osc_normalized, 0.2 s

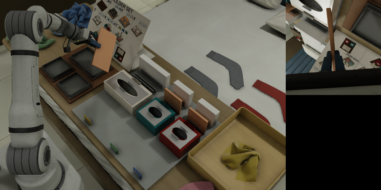R 587 391 215, 63 -27 -73, -28 79 -54, 7. Camera 32 -579 1145, 43 49 -76, 76 -66 0

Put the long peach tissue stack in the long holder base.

[-0.047, 0.166, -0.042, -0.208, -0.031, 0.339, 1.00]
